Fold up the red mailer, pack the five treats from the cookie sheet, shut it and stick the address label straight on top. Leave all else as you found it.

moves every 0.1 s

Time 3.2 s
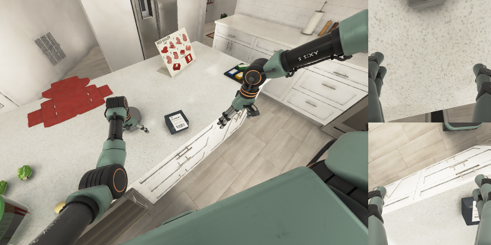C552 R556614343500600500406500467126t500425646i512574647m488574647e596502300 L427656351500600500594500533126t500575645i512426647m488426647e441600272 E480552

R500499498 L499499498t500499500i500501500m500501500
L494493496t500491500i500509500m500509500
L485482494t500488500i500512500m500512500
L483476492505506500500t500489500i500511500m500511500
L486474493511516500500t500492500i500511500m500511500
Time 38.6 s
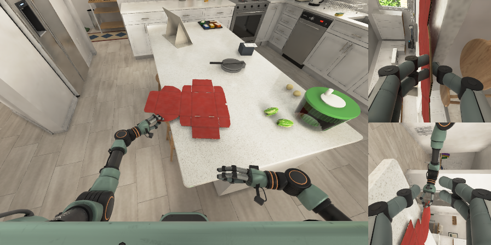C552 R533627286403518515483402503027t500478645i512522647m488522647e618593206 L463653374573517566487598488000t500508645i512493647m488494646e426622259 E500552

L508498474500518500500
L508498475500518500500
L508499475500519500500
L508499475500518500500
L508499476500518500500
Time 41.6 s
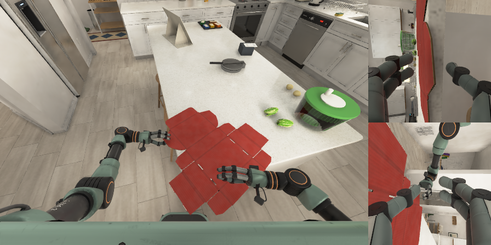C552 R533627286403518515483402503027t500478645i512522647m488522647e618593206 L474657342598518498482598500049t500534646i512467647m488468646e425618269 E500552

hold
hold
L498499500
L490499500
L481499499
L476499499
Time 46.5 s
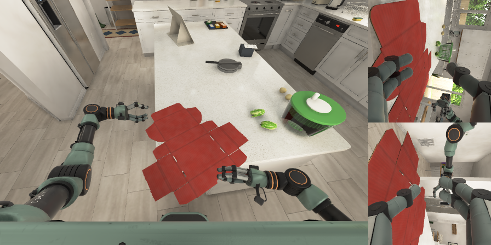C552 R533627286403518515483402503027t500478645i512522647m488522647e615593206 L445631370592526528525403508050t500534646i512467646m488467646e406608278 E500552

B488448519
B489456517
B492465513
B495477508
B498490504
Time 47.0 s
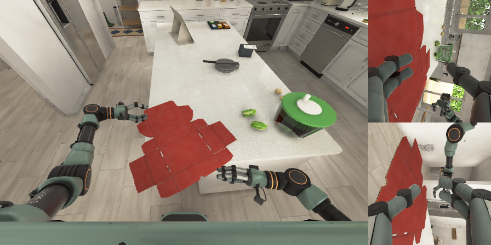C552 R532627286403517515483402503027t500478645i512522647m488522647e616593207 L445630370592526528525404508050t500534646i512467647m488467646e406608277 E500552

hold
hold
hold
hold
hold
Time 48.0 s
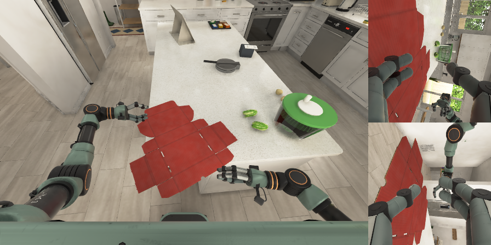C552 R533628285403518515482402503027t500478645i512522647m488522647e618593206 L446631370592526528525403508050t500534646i512467647m488467646e409608276 E500552

R501528497t500504499i500497499m500497499
R499534497t500501500i500499500m500499500
R498534498i500499500m500499500
R498533500
R497533503
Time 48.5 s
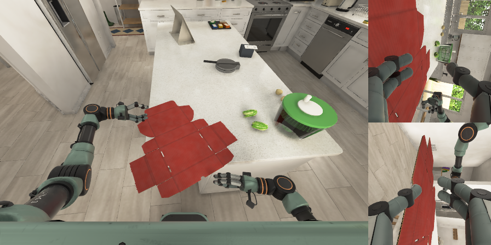C552 R533645285403517515483401503023t500479645i512520647m488520647e601608202 L446631370592526528525403508050t500534646i512467647m488467646e409608276 E500552

R495532507500501500500
R493528511
R491517515
R489506518
R489501520
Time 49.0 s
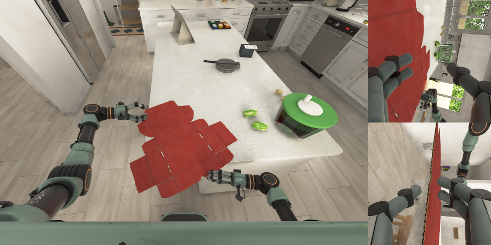C552 R528657293403517516484401503023t500479645i512519647m488519647e587618208 L446631370592526528525403508050t500534646i512467647m488467646e409608276 E500552

R490500519
R493499512
hold
hold
hold
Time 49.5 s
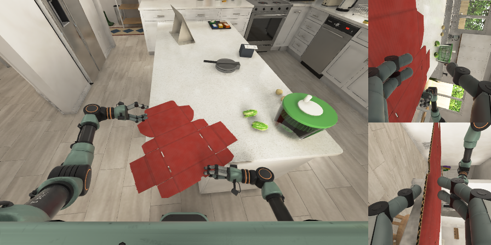C552 R525657298403517516483401503023t500479645i512519647m488519647e583621213 L446631370592526528525403508050t500534646i512467647m488467646e409608276 E500552

hold
hold
R501500499
hold
R501500499
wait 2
Rt500504500i500496500m500496500
Ri500495500m500495500
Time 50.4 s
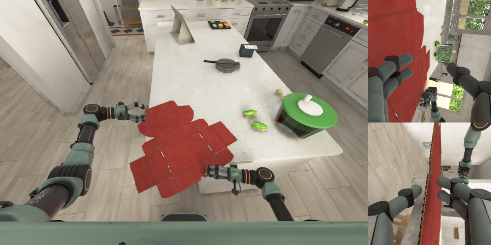C552 R526657298403517516483401503020t500481645i512518647m488518647e583621213 L446631370592526528525403508050t500534646i512467647m488467646e409608276 E500552

Rt500505500i500495500m500495500
Rt500505500i500495500m500495500
Rt500505500i500495500m500495500
Rt500505500i500495500m500495500
Rt500505500i500495500m500495500
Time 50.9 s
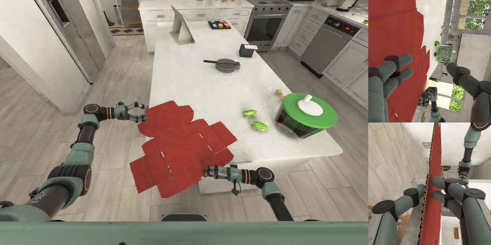C552 R526657298403517516483401503006t500488645i512511647m488511647e583621213 L446631370592526528525403508050t500534646i512467647m488467646e409608276 E500552

Rt500505500i500495500m500495500
Rt500500501i500495500m500495500
Rt500505498i500496498m500496498
Rt500516492i500489494m500489494
Rt500526485i500482490m500482490
Rt500527483i500480489m500480489
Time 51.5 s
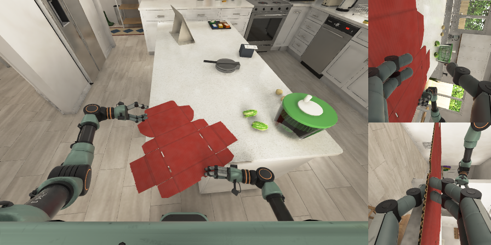C552 R526657298403517516483401503000t500491645i512506646m488506646e583621213 L446631370592526528525403508050t500534646i512467647m488467646e409608276 E500552

Rt500527483m500480489
hold
hold
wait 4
R500494499
R500491499500501499500
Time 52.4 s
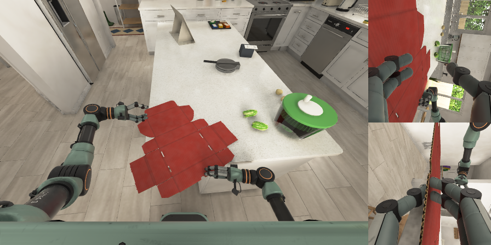C552 R525655298403517516483401503000t500492645i512506646m488506646e583621212 L446631370592526528525403508050t500534646i512467647m488467646e409608276 E500552

R497493500500507499500
R493497501501513500500
R491499501501516500500
R490499502500516500500
R490499503500517500500
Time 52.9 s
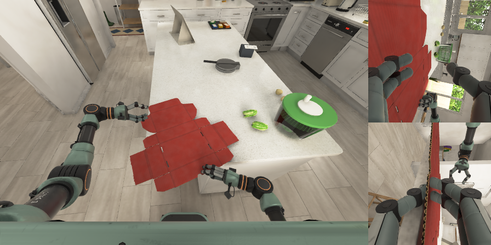C552 R521654300410517539484402507000t500492645i512506645m488506646e579619203 L446631370592526528525403508050t500534646i512467646m488467646e409608276 E500552

R491500504500516500500
R494504502500510500500
R498507500
R500505499
hold
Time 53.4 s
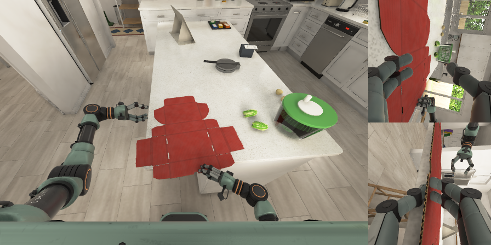C552 R519657301415517550485402509000t500492645i512506645m488506646e572619197 L446631370592526528525403508050t500534646i512467647m488467646e409608276 E500552

hold
hold
L499505496500499500500
L498514493
L499523494500499500500
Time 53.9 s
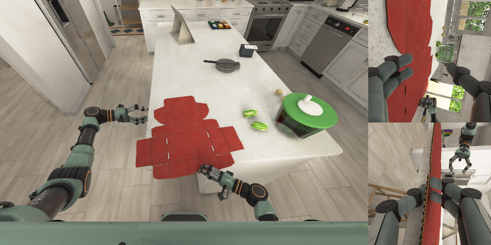C552 R519657301415517550485402509000t500492645i512506645m488506646e572619197 L445635368592526529525403508050t500534646i512467646m488467646e409609275 E500552

L501527497500498500500
R501500500 L505522500
L509513502
L511508503
L511507502
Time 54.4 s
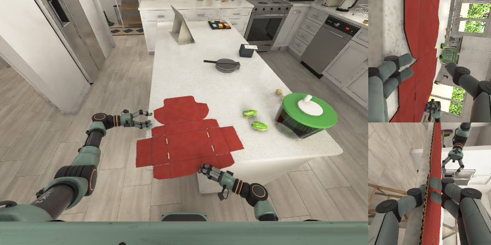C552 R520657301415517550485402509000t500492645i512506645m488506646e572619197 L449644369592526530524403508050t500534646i512467647m488467646e412610276 E500552

L506504501
L502500500
hold
R500499499 Lm500499501
R500496499
R500484500495500499500
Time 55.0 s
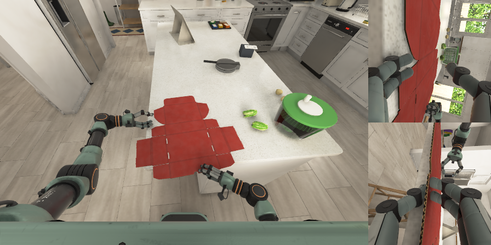C552 R519656301415517550485402509000t500492645i512506645m488506646e572619197 L450645370592526530525403509049t500534646i512468646m488468647e414610277 E500552

R500470501490500498500 Li500498500m500499500
R500463501488500498500
R500462501487501498500
R500460504487501498500 Lm500498500
R499459506488500499500 L503499500i500498501
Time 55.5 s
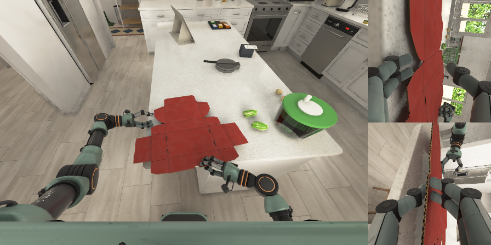C552 R519640302416530546482406528000t500492645i512506645m488506646e580616198 L450645370592526530525403509049t500534646i512468646m488467647e414610277 E500552

R498459507488500499500 L515499503
R499461507488500499500 L529500507
R500476504492500499500 L535500509i500498500
R501495500498500500500 L536500509
R501515496505500501500 L536500509
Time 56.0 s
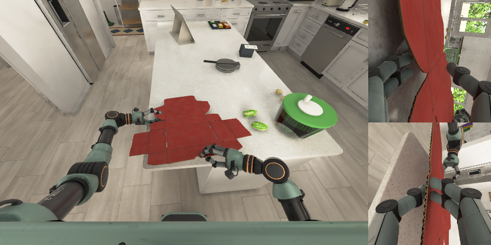C552 R519624305417539539480412544000t500492645i512506645m488506646e586618206 L464645374592526530525404508050t500534646i512467647m488467647e422610279 E500552

R501532492510500502500 L533499507
R501539491512500502500 L521499504
R501541491513500502500
R501539494512500501500
R500539496512500501500 Li500499500
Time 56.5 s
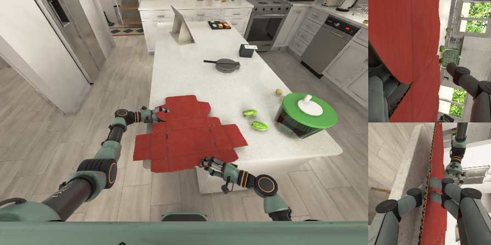C552 R519643302415527546483405525000t500492645i512506645m488506645e577617196 L473645376592526530525404508051t500534646i512466647m488466647e427610282 E500552

R500536497513500501500 L500500499
R500534498512500501500
R500520499507500500500
Lm500500499
Li500499500
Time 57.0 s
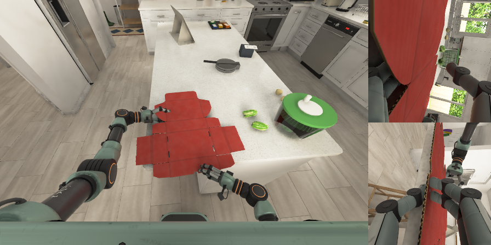C552 R519657301415517550486401509000t500492645i512506645m488506645e572619198 L473645376592526530525404509050t500534646i512467647m488467647e427610282 E500552

hold
R500500499500500499500 Li500499499m500499500
Rt500521487i500485493m500485493
R500499499500500500500t500507497i500495498m500495498 Lm500499501
Rt500499500i500501500m500501500 Li500498500
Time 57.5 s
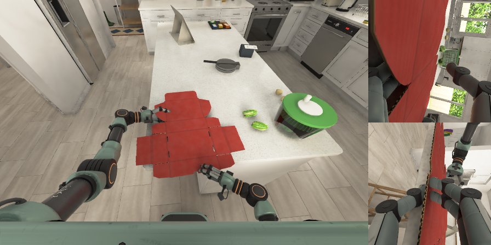C552 R519657301415517550485402509000t500491645i512506646m488506646e572619197 L473645376592526530525404509049t500534646i512468646m488467646e427610282 E500552

Rt500498500i500502500m500502500
Rt500497500i500503500m500503500 Li500498501
Rt500497500i500504500m500504500
Rt500488500i500513500m500514500
Rt500480500i500521501m500521501
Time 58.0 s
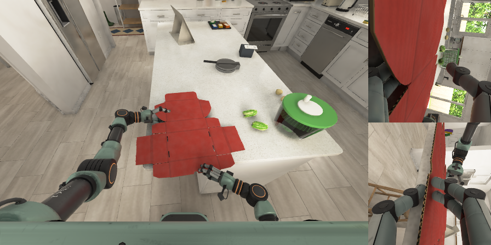C552 R520657301415518550485402509010t500485645i512512646m488512646e572619197 L473645376592526530525404509050t500534646i512467647m488467647e427610282 E500552

Rt500474500i500527501m500526501 Li500498500
Rt500473500i500529500m500528500
Rt500480500i500521500m500521500
hold
hold
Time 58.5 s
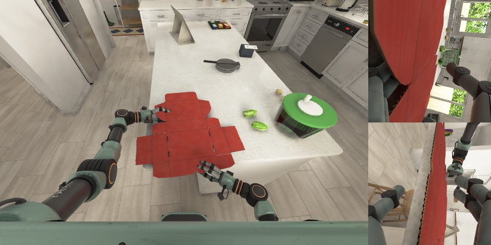C552 R519657301415518550485402509074t500454646i512545647m488545647e572619197 L473645376592526530525404509050t500534646i512467647m488467647e427610282 E500552

hold
R501499497 Li500497501
R502498489
R504496480
R505495474
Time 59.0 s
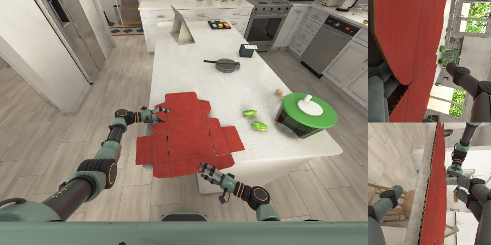C552 R520656297415518550485402509079t500451646i512547647m488548647e574616194 L473645376592526530525404509050t500534646i512467647m488467647e427610282 E500552

R505493475 Li500498500
R502485487
R500477499498500501500 Lm500499499
R499476509489498502500 Li500498499
R499479516478497504500
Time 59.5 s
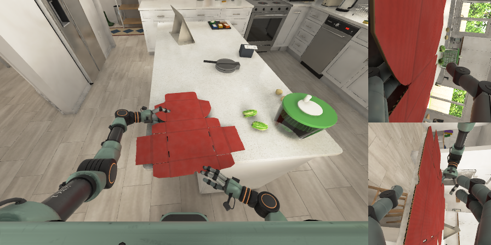C552 R521648292414520548486402516080t500451646i512547647m488548647e580612189 L473645376592526530525404508050t500534646i512467647m488467646e427610282 E500552

R498482522472497504500
R498486526469498504500
R497491528468499503500
R497494528469499502500
R497497529468500500500 Lm500499501
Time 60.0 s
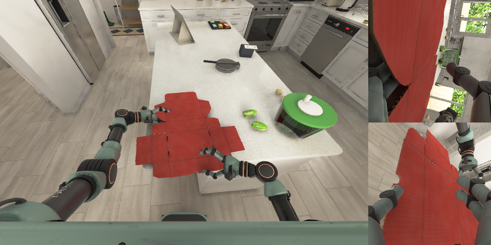C552 R520642306411536529490425565080t500451646i512548647m488548647e581621210 L473645376592526530525404509050t500534646i512467646m488467646e427610282 E500552

R497500528468501499500
R496503527469502498500
R496506527469503496500 Li500497501m500499500
R497512523469504494500
R498517517471504494500
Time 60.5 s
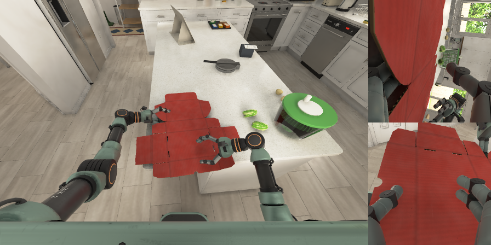C552 R518645320414551506492475596080t500451646i512548647m488548647e571626238 L473645376592526530525404509050t500534646i512467647m488467647e427610281 E500552

R499517509482503496500
R500515503493502498500
R500514499
R500513498
R501511498
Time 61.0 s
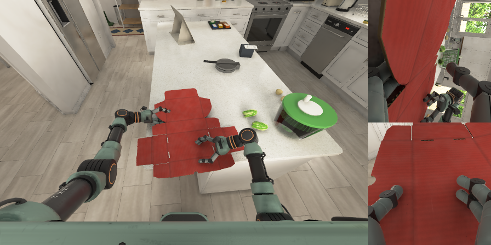C552 R518653323416554500494490599080t500451646i512548647m488548646e567626243 L473645376592526530525404508051t500534646i512466647m488466647e427610282 E500552

hold
hold
L500494495509503501500
L501489490519507503500m500501500
L501485488523508503500i500501500
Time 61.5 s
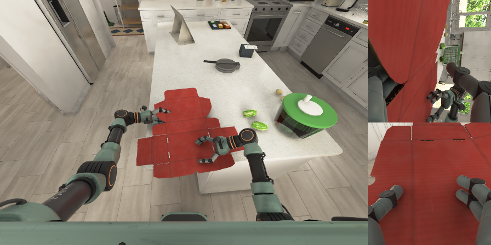C552 R518653323415553500494491599080t500450645i512548647m488548646e568626244 L473644374592524529527404494054t500534646i512464647m488462647e427611280 E500552

L501483488523508503500i500503499m500506499
L502483486522508502500i500504499m500508498
L502483484521509502500i500504499m500509498
L501483483520509502500i500504499m500509498
L501484483520508501500i500504500m500509499
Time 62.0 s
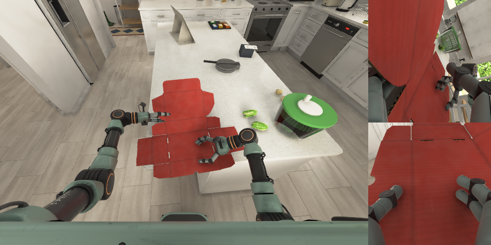C552 R518653323416554500494491599080t500450645i512548647m488548646e568626244 L474635366596518523527417452052t500534646i512466646m488463647e425615274 E500552

L501486482522509502500m500510499
Rm500501501 L501489481524510503500
L502491481524510503500m500510498
L502492480524509503500i500499500m500510498
Rt500501500 L502494478525509502500
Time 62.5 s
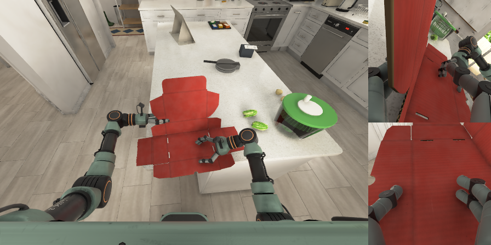C552 R518653323416554500494491599080t500450645i512548647m488548647e568626244 L474630356598515514519448417050t500534646i512469646m488466646e423617269 E500552

L502498476525510502500
L502500476524510502500
L502500476524509502500
L502503477522508505500m500507499
Rt500501501 L502506478519507508500
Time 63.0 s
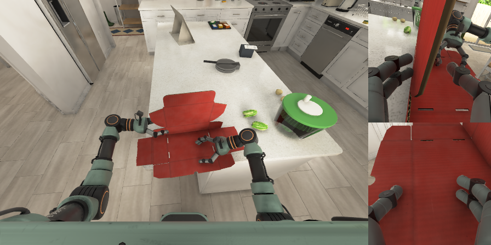C552 R518653323416554500494491599080t500451645i512548647m488548647e568626244 L475629345599515504506487401049t500534646i512467646m488469646e422621262 E500552

L503507478518507508500m500505499
L503509478518507509500
L503515475520507512500m500504500
L503519473522508513500m500503500
L502513482514505509500
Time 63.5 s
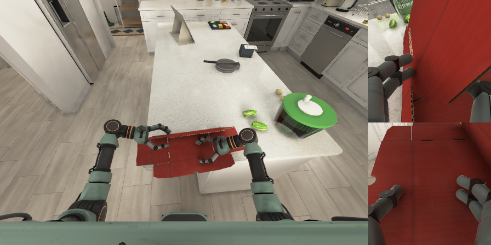C552 R518653323416554500494491599080t500451646i512548647m488548647e568626244 L477637331594535500490528405049t500534646i512467646m488469646e423624252 E500552

Lm500502500
L500501499
L500500500
L500498502498500499500m500503500
L499490513489497493500m500503500
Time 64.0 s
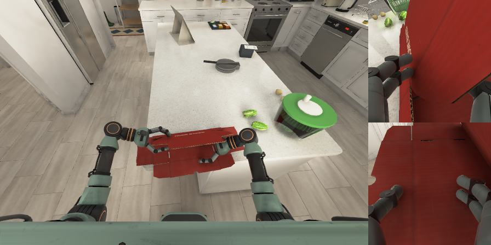C552 R518653323416554500494491599080t500451646i512548647m488548647e568626245 L477638329593537500488531406049t500534646i512467646m488468647e423624250 E500552

Rt500500499 L498483525479493487500
L497484528477492487500m500501500
Rm500499500 L497489524481493490500
L498492521482494492500m500499499
L498493521482494492500
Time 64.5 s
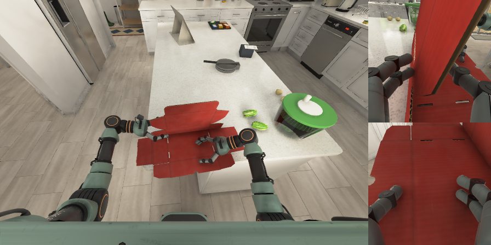C552 R518653323416554500494490599080t500450645i512548647m488548646e568626244 L475631342598518502503495400049t500534646i512467646m488469647e422621262 E500552

L499495522480492495500
Rt500501501m500500501 L499497523476491497500m500499500
L499499522475491498500
L498500523477491498500
L495503521486494499500
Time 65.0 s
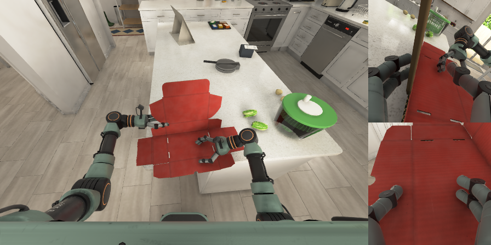C552 R518653323416554500494491599080t500451645i512548647m488548647e568626244 L474630354598514511516454412050t500534646i512467646m488467646e423618269 E500552

L488505517
L471504507
L456502496
L449500491
L452499489502499501500
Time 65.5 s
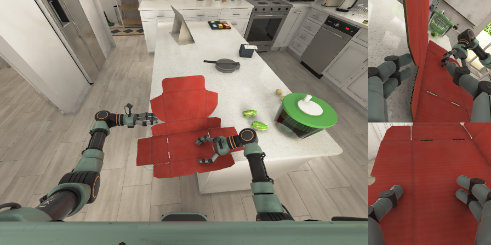C552 R518653323416554500494491599080t500451646i512548647m488548647e568626244 L457631357598514512518451415050t500534646i512467647m488467646e413613272 E500552

L464493484513499506500
L476487477524498512500
R501501499m500501500 L486483470531499517500
R501491499 L491483464534500519500
R500482499 L498485461534502520500
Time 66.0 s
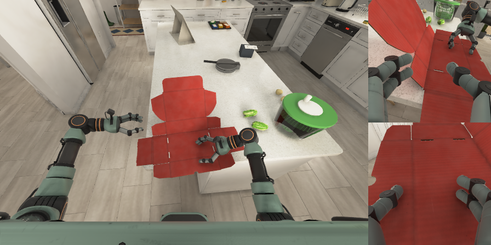C552 R519652323416555500494491599080t500451646i512548647m488548647e568626244 L444625344593529524526497404050t500534646i512467647m488467646e395613250 E500552

R500476499 L504487459534504522500
R498479509501500498500t500499500m500499500 L509488458533506523500
R494486524501499496500 L512490459531507524500
R491490533501499495500 L511494472521505516500
R490492535501500494500 L506497490508502506500
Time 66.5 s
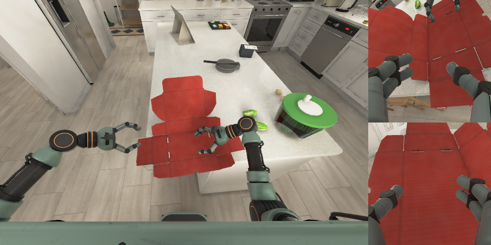C552 R516643332419559500493491599080t500451646i512548647m488548647e563625255 L447621324580547538506556417050t500534646i512467647m488467646e372593228 E500552

R491492536501500494500 L501499499
R491491535501500494500
R491490533502500494500
R491490532502500493500
R491490533501500493500 L501499498
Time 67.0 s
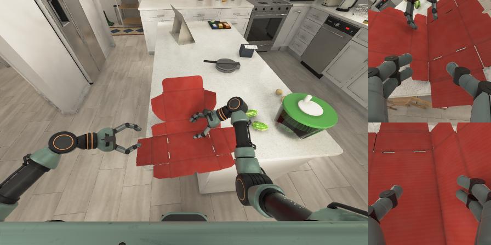C552 R511638351426568500491490599080t500451646i512548647m488548647e555616273 L447621324580547538506556418050t500534646i512467647m488467646e372592227 E500552

R491490534501500494500
R495493523501500496500
R499497509
hold
R501499498501500500500
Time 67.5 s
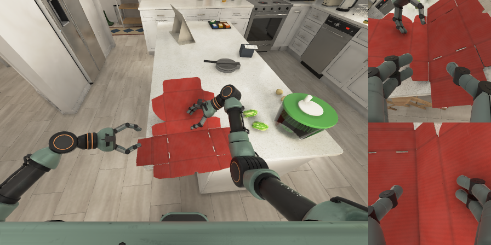C552 R508636361431572500490490599080t500451646i512548647m488548647e551609282 L448621324580547538506556418050t500534646i512467647m488467646e372592227 E500552

R501499498
hold
B497495504
B489485513
B481472525
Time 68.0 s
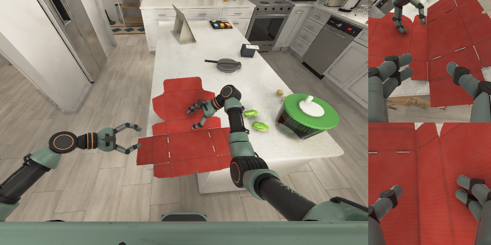C553 R509636360431572500490490599080t500451646i512548647m488548647e553609281 L448621323580547538506556417050t500534646i512467647m488467646e374592225 E500552

B474461534
B470455539
B469454540
B472458537
B478468529
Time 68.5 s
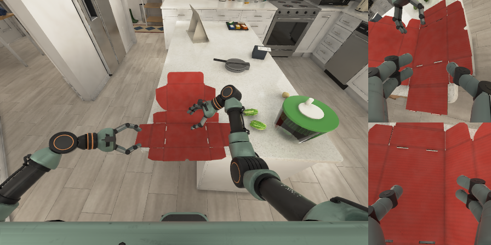C552 R508635361431572501490489599080t500451646i512548647m488548647e552610283 L448620324580547538506557418050t500534646i512467647m488467646e373593226 E500552

B486479519
hold
hold
hold
hold
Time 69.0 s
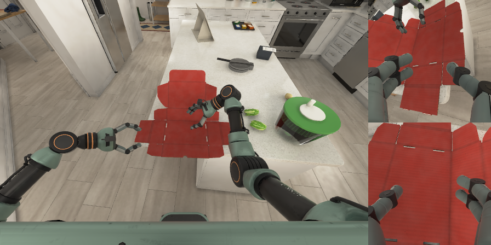C552 R508636361431572500490490599080t500451646i512548647m488548647e552609282 L448621324580547538506556417050t500534646i512467647m488467646e373593227 E500552

L502498496501501500500
hold
hold
hold
hold
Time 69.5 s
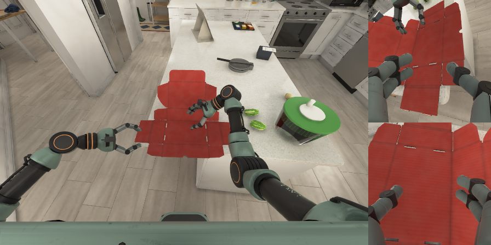C552 R508636361431572501490489599080t500451646i512548647m488548647e551610283 L447621324580547537505557418050t500534646i512467647m488467646e372593227 E500552

hold
L501499498
R502504498e500504501 L501503498e501506500
R502510498e500510501 L501509498e501513501
R501511499e500512501 L501511499e501514501
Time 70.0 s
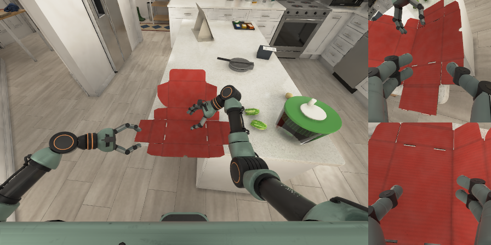C552 R508636361431572501490489599080t500451646i512548647m488548647e551610283 L447621324580547537505557418050t500534646i512467647m488467646e372593227 E500552

R500506500e500507501 L501507499e501510501
hold
hold
hold
hold
